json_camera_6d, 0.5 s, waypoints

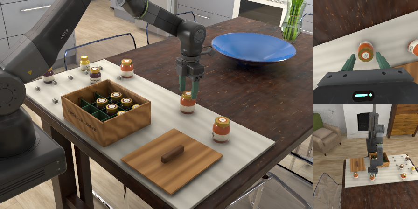R 116 -48 1295, -2 87 50, 52 44 -74, 63. Base. Camera 697, 2 -87 -50
{"arm": {"position": [0.116, -0.048, 1.295], "rotation": [0.855, -0.243, 0.459, 0.519, 0.435, -0.736], "gripper": 0.063}, "base": [0.000, 0.000, 0.000]}

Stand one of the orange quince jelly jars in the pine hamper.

{"arm": {"position": [0.116, -0.040, 1.298], "rotation": [0.855, -0.242, 0.459, 0.519, 0.435, -0.736], "gripper": 0.023}, "base": [0.000, 0.000, 0.000]}
